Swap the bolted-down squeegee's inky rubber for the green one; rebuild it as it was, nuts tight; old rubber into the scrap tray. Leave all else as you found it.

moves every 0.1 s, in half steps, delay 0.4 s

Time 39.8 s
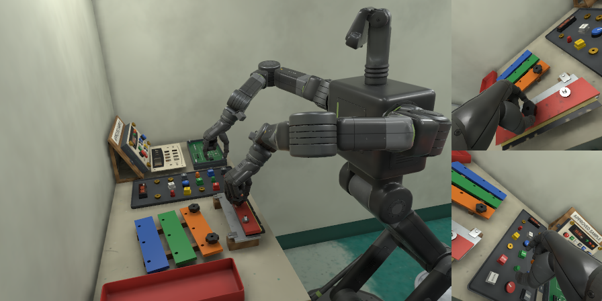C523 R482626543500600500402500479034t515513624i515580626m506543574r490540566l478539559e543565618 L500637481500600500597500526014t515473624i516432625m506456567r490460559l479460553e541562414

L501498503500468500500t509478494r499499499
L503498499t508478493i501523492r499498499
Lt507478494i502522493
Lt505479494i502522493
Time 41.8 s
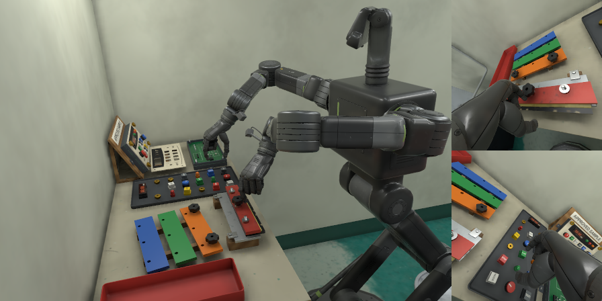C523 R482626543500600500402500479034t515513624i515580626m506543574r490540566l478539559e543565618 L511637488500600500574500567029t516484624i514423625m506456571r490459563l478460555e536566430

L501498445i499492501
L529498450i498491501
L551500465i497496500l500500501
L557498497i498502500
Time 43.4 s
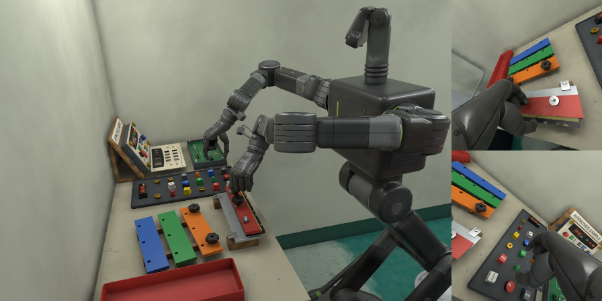C523 R482626544500600500402500479034t515513624i515580626m506543574r490540566l478539559e543564618 L502636490500600500575500566024t515484624i516432624m507456574r490460566l479461559e535567431

L548498524i498505500
L523498543i499505500e491498545
L498498548i500506500e491500549
L472498538e493510537
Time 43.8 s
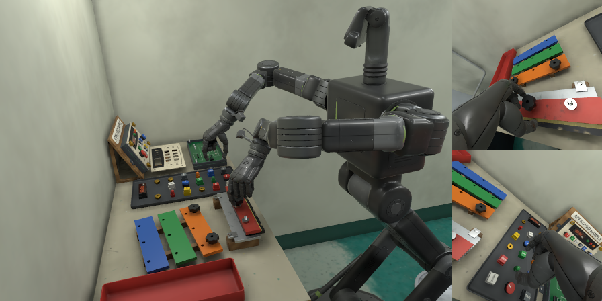C523 R482626543500600500402500479034t515513624i515580626m506543574r490540566l478539559e542564618 L505637482500600500575500567033t515483624i515415626m506456574r490460566l479461559e537566423

L453500519i501501500e496506521
L446500491i501498500e500498500
L452500467e504494479
L474500449i500493500e506494465
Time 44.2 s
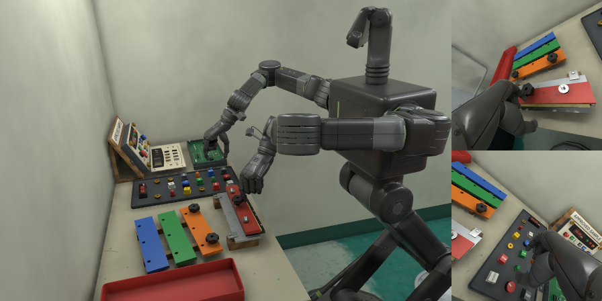C523 R482626544500600500402500479034t515513624i515580626m506543574r490540566l478539559e543565618 L511636488500600500574500567029t515484624i513423626m507456574r490460566l479461559e536566430

L498500441i499490500
L529498447i498488500
L552500459i497491500
L559498494i497500500
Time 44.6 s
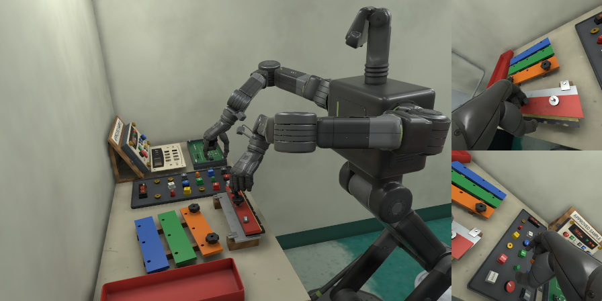C523 R482626544500600500402500479034t515513624i515580626m506543574r490540566l478539559e543564618 L503636490500600500575500566025t515484624i516431625m507456574r490460566l479461559e535567431

L549498522i497505500
L523498543i498505500
L498498548i500507500
L471498537i501506500
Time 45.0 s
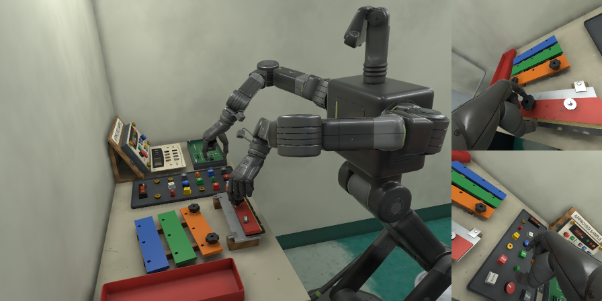C523 R482626543500600500402500479034t515513624i515580626m506543574r490540566l478539559e542564618 L505636482500600500575500567033t515484624i516414625m506456574r490460566l479461559e537566424

L453500519
L446500491i501499501e500496500
L453500468i501495501e504492479
L474500449i500493501
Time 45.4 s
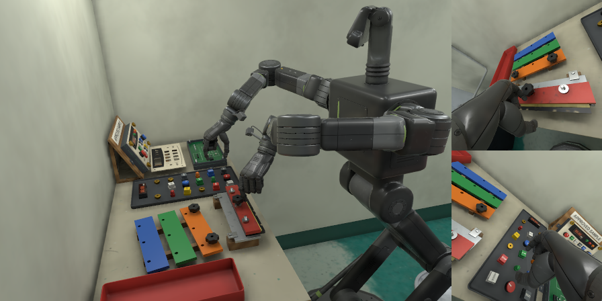C523 R482626544500600500402500479034t515513624i515580626m506543574r490540566l478539559e543564618 L511636488500600500574500567029t515484624i513422625m506456574r490460566l479461559e536567430

L498500441i499490501
L529500447i498489501
L552500459i496491500
L559498494i497501499
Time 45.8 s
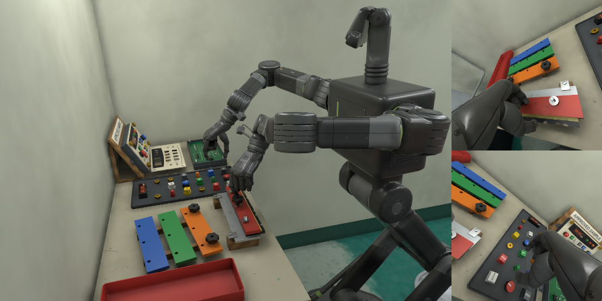C523 R482626544500600500402500479034t515513624i515580626m506543574r490540566l478539559e543564618 L503636490500600500575500567025t515484624i516431625m507456574r490460566l479461559e535567432

L549498522i498505499
L524498541i499506500
L498498548i500507500
L471498537i501506500
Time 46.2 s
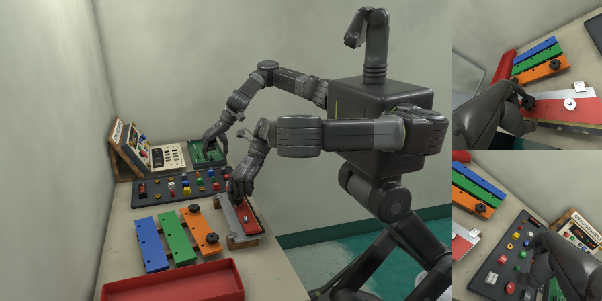C523 R481626543500600500402500479034t515513624i515580626m506543574r490540566l478539559e542564618 L505636482499600500575500567033t515484624i516414626m506456574r490460566l479461559e537566424

L453500519i501502500e496500525
L447500489e501494498
L453500465i501495501e504494479
L464498442i500493501e508490457
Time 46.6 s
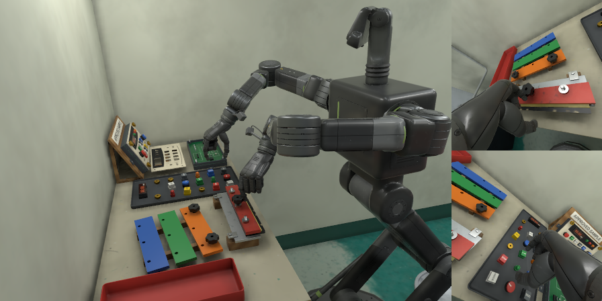C523 R482626544500600500402500479034t515513624i515580626m506543574r490540566l478539559e543564618 L511636488500600500574500567029t515484624i513423625m506456574r490460566l479461559e536567429

L479498429i499489501
L495498444i498489501
L503498472i498497500
Li500501500
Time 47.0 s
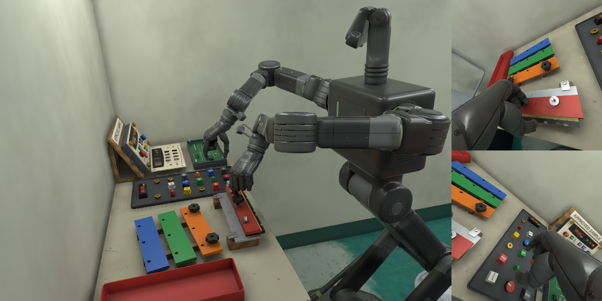C523 R482626544500600500402500479034t515513624i515580626m506543574r490540566l478539559e543564618 L503636490500600500575500566025t515484624i516431625m507456574r490460566l479461559e535567431

Li500503499
hold
hold
L530500497
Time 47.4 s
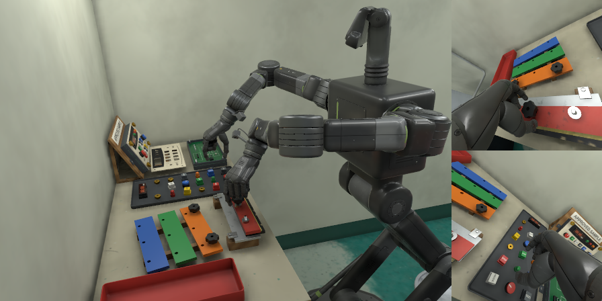C523 R482626543500600500402500479034t515513624i515580626m506543574r490540566l478539559e542564618 L500636481500600501574500567030t515483624i515419626m506456574r490460566l479461559e537566424

L558500500
L567500513
L553498529
L525498544i501503501
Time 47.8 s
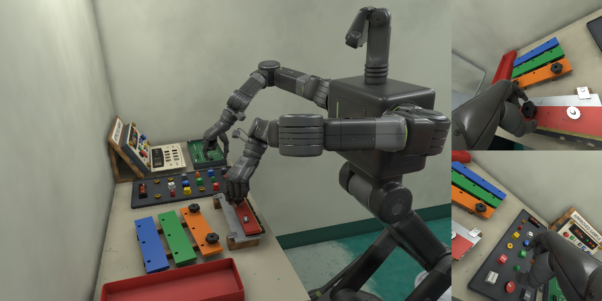C523 R482626544500600500402500479034t515513624i515580626m506543574r490540566l478539559e543564618 L500636481500600500574500567029t515484624i515422625m506456574r490460566l479461559e537566424

L500498549
L472498538
L454500520i501499500e495524520
R500498496 L448500492e499514497
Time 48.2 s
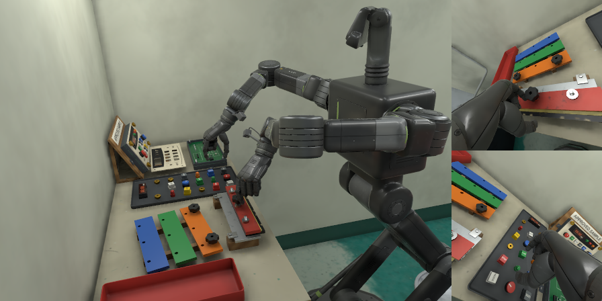C523 R482626543500600500402500479034t515513624i515580626m506543574r490540566l478539559e543564618 L510636483499600500574500567030t515484624i514421625m506456574r490460566l479461559e537566425

L455500469i500495500e503502481
L469498445i499494500e507490463
L485498437i498493500e510492453
L498498450i498497500
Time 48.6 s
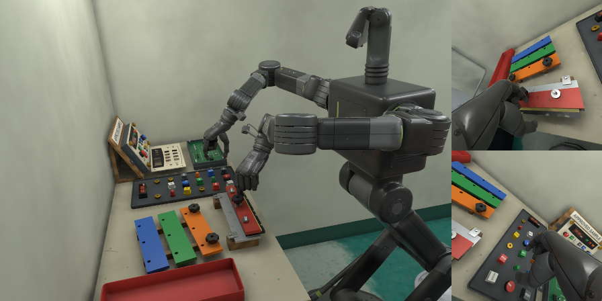C523 R482626544500600500402500479034t515513624i515580626m506543574r490540566l478539559e543564618 L507636491500600500574500567027t515484624i516427626m506456574r490460566l479461559e535568432

Li499500500
Li500501500
Li500502500
L500498500
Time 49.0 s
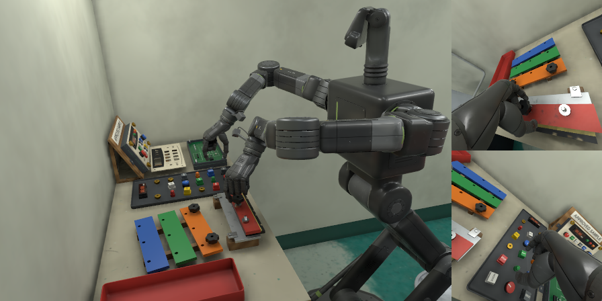C523 R482626544500600500402500479034t515513624i515580626m506543574r490540566l478539559e542564618 L500636483500600500574500567029t515484624i516422625m506456574r490460566l479461559e536568425

hold
L502498496500504500500t500497500i500503500
L502498496500528500500t500495500i500505500
L503498499500550500500i500505500
